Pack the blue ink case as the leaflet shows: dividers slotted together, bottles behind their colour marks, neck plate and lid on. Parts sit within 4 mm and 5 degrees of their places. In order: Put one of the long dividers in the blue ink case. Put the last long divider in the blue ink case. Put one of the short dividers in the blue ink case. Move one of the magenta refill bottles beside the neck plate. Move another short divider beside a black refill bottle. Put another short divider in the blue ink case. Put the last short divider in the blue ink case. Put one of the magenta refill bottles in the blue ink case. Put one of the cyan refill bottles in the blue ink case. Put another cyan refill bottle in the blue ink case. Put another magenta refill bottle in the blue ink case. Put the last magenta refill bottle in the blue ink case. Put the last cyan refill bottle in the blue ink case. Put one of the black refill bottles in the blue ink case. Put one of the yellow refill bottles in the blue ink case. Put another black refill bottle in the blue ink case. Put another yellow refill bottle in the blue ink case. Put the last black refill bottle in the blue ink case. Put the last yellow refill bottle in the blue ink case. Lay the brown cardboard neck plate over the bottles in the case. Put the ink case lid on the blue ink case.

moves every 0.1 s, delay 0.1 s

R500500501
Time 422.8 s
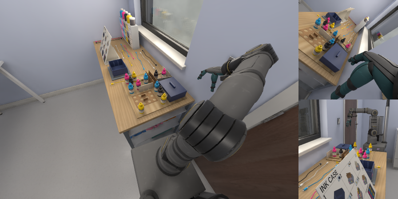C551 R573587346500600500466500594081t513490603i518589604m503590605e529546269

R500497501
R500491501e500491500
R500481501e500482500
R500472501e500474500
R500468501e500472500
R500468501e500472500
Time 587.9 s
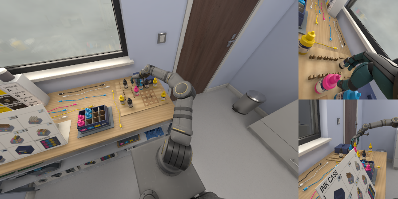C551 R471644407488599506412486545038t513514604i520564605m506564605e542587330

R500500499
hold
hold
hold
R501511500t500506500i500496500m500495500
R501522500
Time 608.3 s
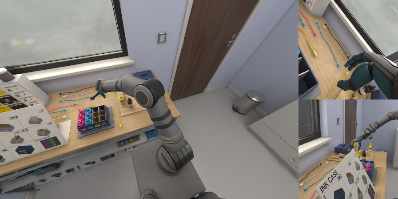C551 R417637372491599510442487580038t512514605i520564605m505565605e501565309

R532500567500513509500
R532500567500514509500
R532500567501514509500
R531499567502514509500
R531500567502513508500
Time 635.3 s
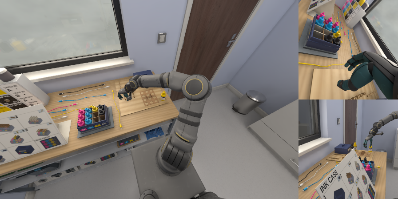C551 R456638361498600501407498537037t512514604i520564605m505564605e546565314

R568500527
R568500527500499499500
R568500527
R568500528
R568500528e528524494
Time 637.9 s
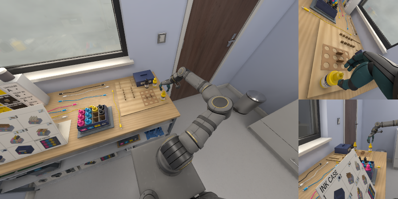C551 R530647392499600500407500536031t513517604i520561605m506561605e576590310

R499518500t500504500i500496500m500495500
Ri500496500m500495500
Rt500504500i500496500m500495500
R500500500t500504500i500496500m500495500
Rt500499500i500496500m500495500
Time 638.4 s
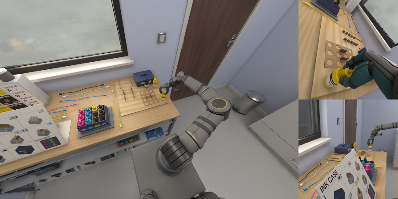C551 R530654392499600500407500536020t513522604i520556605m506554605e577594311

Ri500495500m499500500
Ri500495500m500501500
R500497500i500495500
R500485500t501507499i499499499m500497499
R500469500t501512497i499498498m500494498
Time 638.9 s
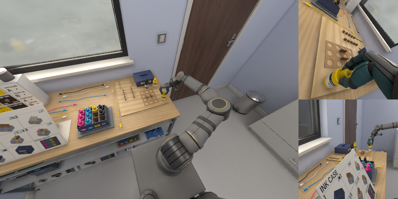C551 R530654391500600500407500536019t512520605i520550606m506553605e577594311

R499450500t501511498
R497437499t501507499m500497499
R492431497t500508499i499495499m499496499
R486431495500499500500t500509498e488474495
R475436490t501511497i499494499m499495498e487475495
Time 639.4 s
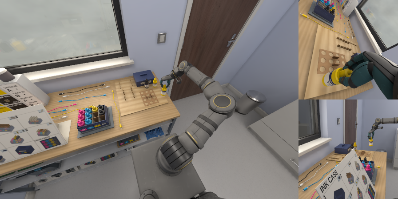C551 R530635391500600500407500536016t513523605i520552605m506551605e575585309

R464443486t501512497i499494498m500494498e486476495
R452455481t501513496i499493497m500494497
R444468478
R438481476500499500500i499493498
R435490475
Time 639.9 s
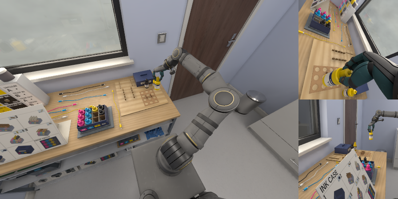C551 R515612385500600500407500536015t513523604i520551605m505550605e569574306

R434496474
R433499473
R434500474e478486504
R433500474
R433500474500499501500
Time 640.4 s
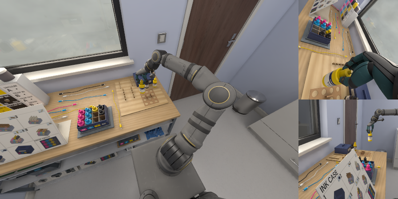C551 R485610373500600500406500535015t513523604i520551605m505551605e560566306

R433500473
R434500473
R434499474
R434499474500499500500
R434499474
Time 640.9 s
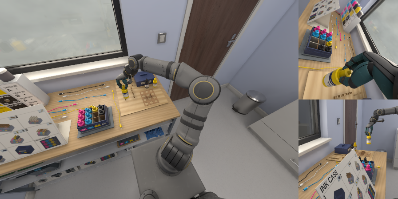C551 R457610362500600500406500534015t513523604i520551605m505551605e547560308

R434499474
R434499474
R434500474e454505508
R434502474
R436509474500499501500
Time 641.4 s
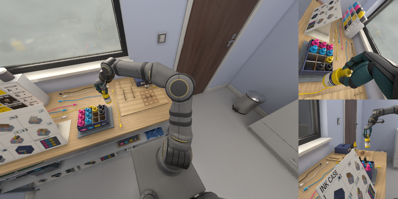C551 R432610352501600500406501533015t513523604i520551605m505551605e527559310

R438517476
R446532479
R455543483
R471549489
R484545494
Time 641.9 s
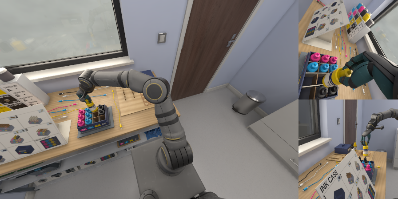C551 R406621341500600500405501532015t513523604i520551605m505551605e508566313

R495531498
R499516500
hold
hold
hold
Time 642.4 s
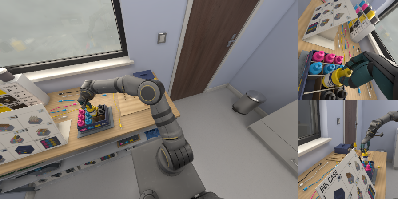C551 R403632340500600500405500532015t513523604i520551605m505551605e503569314

hold
hold
hold
R502498501
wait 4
R501504501503500501500
R501508502506500502500
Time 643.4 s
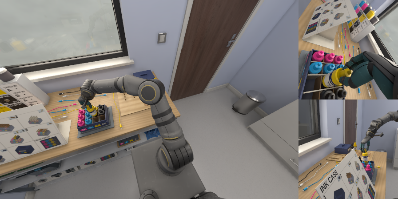C551 R403632340500600500405500532015t513523604i520551605m505551605e504569314

R501510501
R501509500
R501508500
R501510500
R501516501
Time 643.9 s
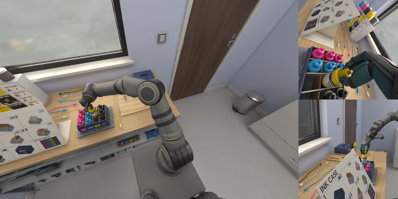C551 R403635340498600505405497532015t513523604i520551605m505551605e503568313

R501522501e496508506
R501528501
R501531500
R501530500
R501527500
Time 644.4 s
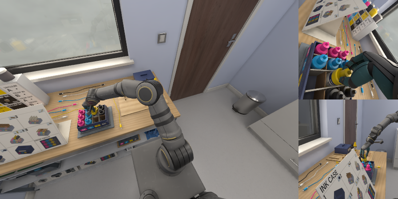C551 R403645340498600505405497532015t513523604i520551605m505551605e501571315

R501517500t500513496m500495498
R501509500
hold
hold
R501499501
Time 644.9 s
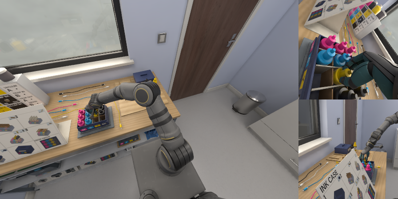C551 R403652340498600505405497532015t512523604i520551605m505551605e499573315

hold
Rt500506499i499496499m500497499
R501500501t501500500i500499500m500499500
Rt500499500i500501500m500501500
Rt500499500i500502500m500502500
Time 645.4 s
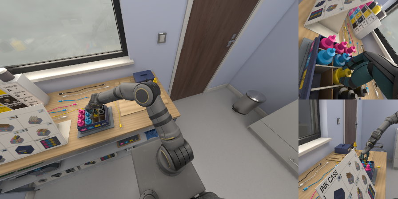C551 R403652340498600505405497532016t512522604i520551605m505551605e499573315

R501489501t500499500i500503500m500503500
R502472501500502500500t500498500i500503500m500503500
R507455507500505501500t500492500i500510500m500510500
R517447515500508501500t501491500i500510500m500511500
R529451527500510501500t501494500
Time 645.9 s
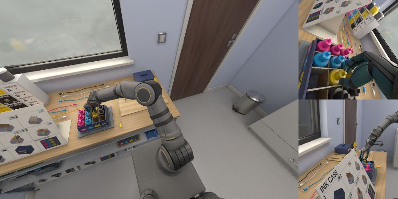C551 R404645341498600505406497534024t512519604i520556606m505556605e501570314

R540461538500511501500t501498500m500504500
R547475546500512502500
R550486550500512502500
R552494551500513502500e530495504
R552497551500513501500
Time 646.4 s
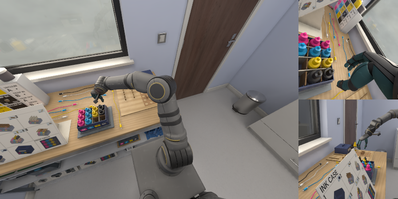C551 R419630356496600506413494548038t513513605i520564606m505565605e513563312

R553499551500513501500
R552499551501512501500
R553500551501512502500
R552499551501512502500
R553499552501512502500
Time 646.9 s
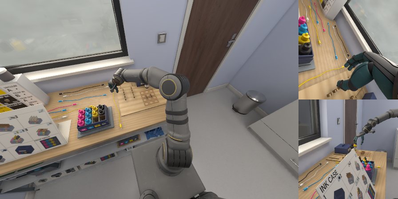C551 R440630377496600507423492563038t513513605i520564606m505565605e524562314

R552499552501512501500
R552500551501512501500
R552500551501513501500e518515513
R553500551501513501500e517517514
R553500551501513502500e515519515
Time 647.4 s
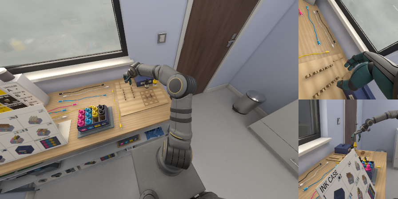C551 R461630399495599509435490576038t513513605i520564606m505565605e532566319

R553501551501512502500
R552503550501512502500
R550510549501512501500
R547519547502512501500
R539529539502512501500
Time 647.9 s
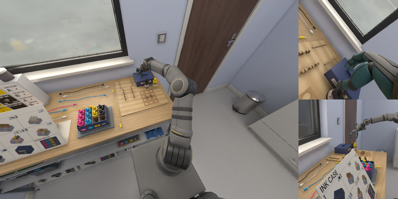C551 R483630420494599511450488586038t513513605i520564606m505565605e537575325

R527536527502510501500
R515533514501507500500
R506521506501504500500
hold
hold
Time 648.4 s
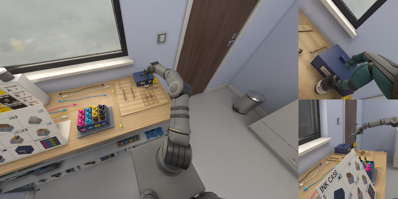C551 R494643431494599513462486591038t513514605i520564606m505565605e536585330

hold
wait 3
R499500499
hold
hold
hold
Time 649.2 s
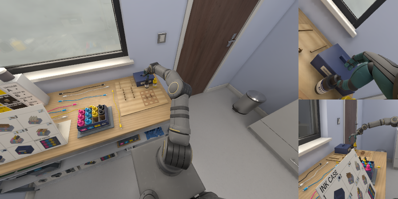C551 R494643431494599513462486591038t513514605i520564606m505565605e536584330

R500511499t500504500i500496500m500497500
R501522499t500506500i500494500m500495500
R501530499t500506500m500495500
R501529499t500505500i500494500m500495500
R501520499t500504500i500494500m500495500
Rt500504500i500494500m500495500
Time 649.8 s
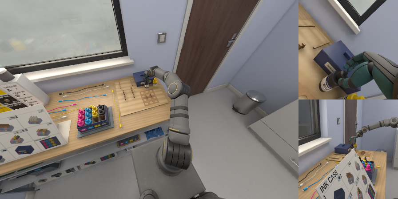C551 R494650431495599513462486591028t513519605i520559606m505560605e536587331

Rt500504500i500494500m500495500
Rt500504500i500494500m500495500
Rt500505500i499499500m500495500
Rt500501500i499497499m500499500
Rt500507498i499494498m500498499
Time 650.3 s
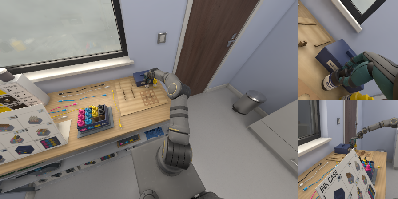C551 R494654431494599513462486591018t513523605i520553606m505553606e536588332

R500498500t501511496i499491497m500495497
R500486500t501515495i498490497m500494497
R500469500500501500500i498491497
R498450498
R496438494500502500500e500475488
R490434487500502500500t502514496
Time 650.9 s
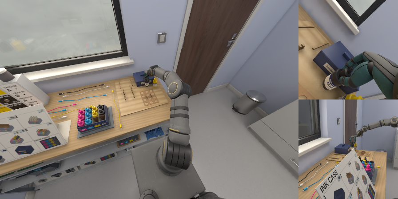C551 R494646431495599513463486592015t512524604i520551606m506552605e536584330

R484437479500503500500
R475446468500503500500
R467456459500503500500
R462470451499503500500
R459482447
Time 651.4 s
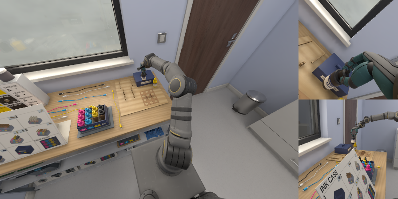C551 R488624423495599514466485593015t512524604i520551606m506552605e533569321

R458492445499502500500
R457497445500502500500
R456499444500503500500t504514496i498491497m499495498
R456499444499503500500e481482470
R456500444499503500500e484486473
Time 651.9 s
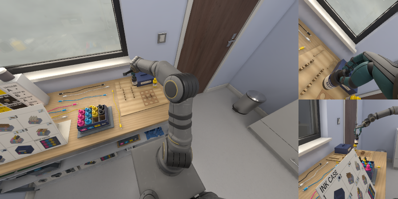C551 R469617399496599514470485594015t512524604i520551606m506552605e525556306

R456500445499503500500
R456500445
R456499445500503500500
R457499444
R457499444500503500500
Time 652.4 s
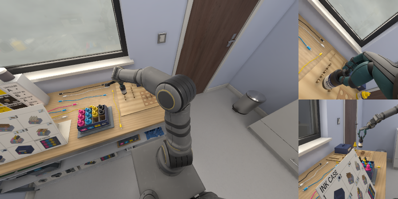C551 R451618375496599514474486595015t513524604i520551606m505551604e519551295

R457499445
R456500445499503500500
R456502445499503500500
R457505445499503500500
R459514448500503500500
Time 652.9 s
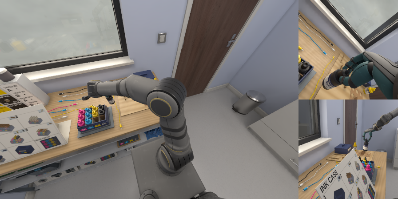C551 R432618352497599514478486596015t513524604i520551606m505551604e512552292

R464524453
R473533466500502500500t501514496m500497499
R483536479e478515510
R493527491
hold
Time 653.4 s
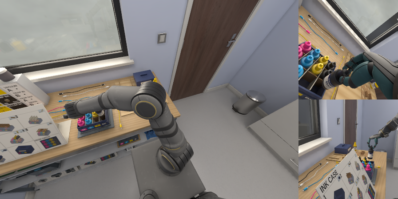C551 R419626335498599514481486597015t513524604i520551606m505551605e501557294

hold
R501499500
hold
hold
R501499501500501500500
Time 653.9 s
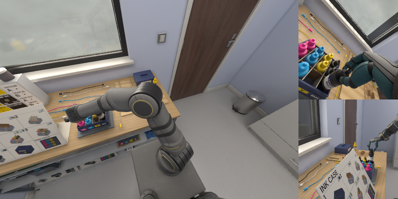C551 R418631333497599514481486597015t512524604i520551606m505551605e499558295

R501499501499501500500
R502501503496501501500
R502502504492500502500
R502503505
R501504503495500501500
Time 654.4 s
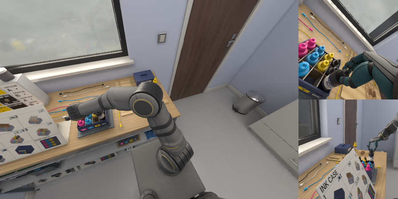C551 R418632333497600509482491598015t512524604i520551606m505551605e500558296

R501507501
R501510500
R501517500
R501523500
R501528501
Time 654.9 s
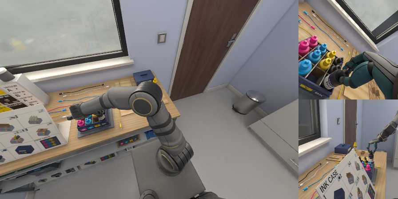C551 R418636334496600506482493598015t512524604i520551606m505551605e499559297

R501530501
R501530501
R501527500
R501518501
hold
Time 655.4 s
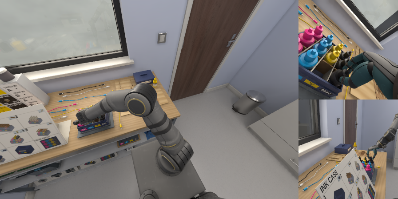C551 R418649334496600506482493598015t512524604i520551606m505551605e495563299

hold
hold
R501499500
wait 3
R502499501
hold
hold
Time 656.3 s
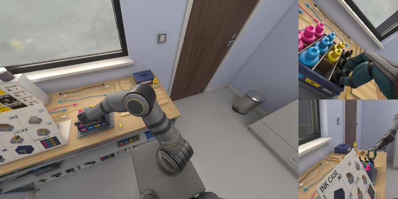C551 R418650334496600506482493598015t512524604i520551606m505551605e494564300

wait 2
Rt501507498i499495498m500498499
R501500500t499500500i500499500m500499500
Rt500499500i500501500m500501500
R501496501t500499500i500502500m500502500
R503481503t500498500i500502500m500503500
R507466507t500497500i500503500m500503500
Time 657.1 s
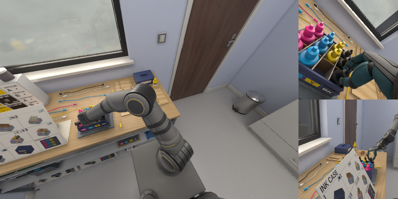C551 R418650334496600506482493598018t512522604i520553606m505552605e494563300

R520461520501501500500t501492500i500510499m500509500
R533468533t501492500i500511499m500510500
R545481545t501495500e532484499
R550491551501501500500t500498500i500504500
R552497553501502500500
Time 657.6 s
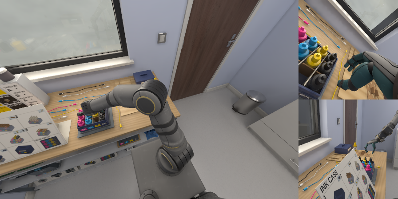C551 R427638343496600507483492598036t513514604i520564605m505563605e504557297

R552499553
R551499552501502499500
R552499552
R552499553502502499500
R552500553
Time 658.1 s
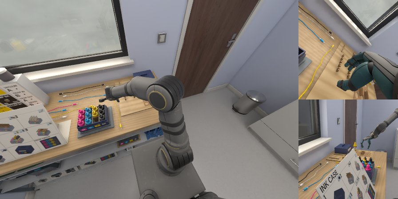C551 R448637365497600508485491598038t513514604i520565605m505564605e513554298

R552500553
R552500552501501500500
R552499552501502500500
R552499552502502500500e520509521
R552499553
